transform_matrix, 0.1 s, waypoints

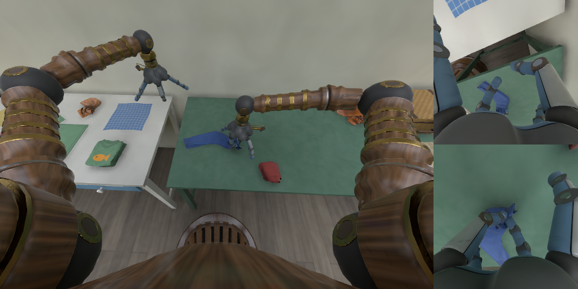R 577 -114 854, 0 0 -100, -64 77 0, 0, tips 0 -9 180, 115 0 177, 0 11 180, -129 0 171. L 827 323 989, 0 0 -100, 94 35 0, 36, tips 0 28 179, 146 0 157, 0 -28 179, -146 0 157. Base. Head 0 56. Camera 109 1 1546, 55 0 -83, 1 -100 0
right matrix: -0.766 -0.642 -0.002 0.577 -0.642 0.766 -0.001 -0.114 0.002 0.000 -1.000 0.854; gripper: 0.000; thumb: 0.000 -0.009 0.180; index: 0.115 0.000 0.177; middle: 0.000 0.011 0.180; ring: -0.129 0.000 0.171
left matrix: -0.350 0.937 0.000 0.827 0.937 0.350 -0.003 0.323 -0.003 -0.001 -1.000 0.989; gripper: 0.036; thumb: 0.000 0.028 0.179; index: 0.146 0.000 0.157; middle: 0.000 -0.028 0.179; ring: -0.146 0.000 0.157
base: 0.000 0.000 0.000
head: 0.005 0.979

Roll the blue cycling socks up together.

right matrix: -0.853 -0.522 -0.003 0.579 -0.522 0.853 -0.002 -0.110 0.003 0.000 -1.000 0.856; thumb: 0.000 0.004 0.173; index: 0.116 0.000 0.176; middle: 0.000 -0.006 0.171; ring: -0.130 0.000 0.170
left matrix: -0.355 0.935 0.000 0.827 0.935 0.355 0.002 0.323 0.002 0.001 -1.000 0.988; ring: -0.146 0.000 0.158
base: 0.000 -0.001 0.001
head: 0.009 0.979
